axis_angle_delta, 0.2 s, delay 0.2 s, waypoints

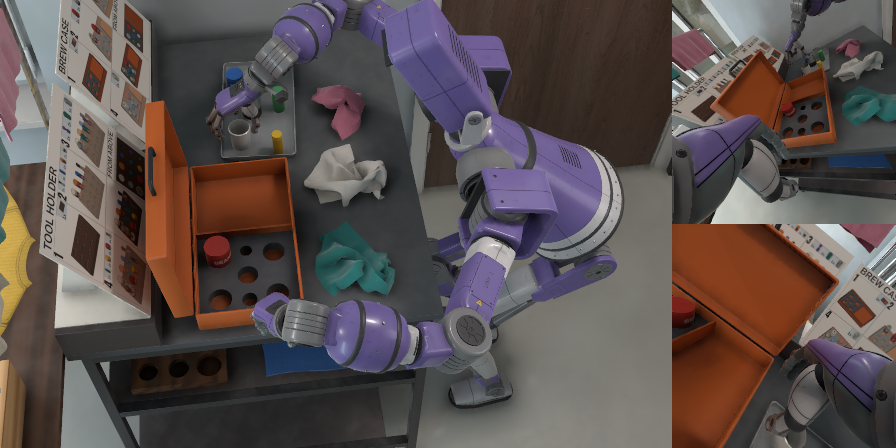R 597 -191 918, 1 0 -100, 100 4 1, 60, tips 15 9 124, 23 84 126, 6 85 125, -10 40 66. L 538 374 982, 0 0 -100, -50 87 0, 32, tips 15 -23 124, 21 -70 126, 4 -70 125, -12 -70 122. Base. Camera 523 1233 2507, -6 -58 -81, -99 12 -2

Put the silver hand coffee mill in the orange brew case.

right position: -1.2 -3.4 0.0; rotation: -0.11 0.16 -0.98 2.5; gripper: 6.0; thumb: 0.0 0.0 0.0; index: 0.0 0.0 0.0; ring: 0.0 0.0 0.0
left position: -0.1 0.0 0.0; gripper: 3.1; thumb: 0.0 0.1 0.0; middle: 0.0 0.0 0.0; ring: 0.0 -0.1 0.0
base: 0.0 0.0 0.0
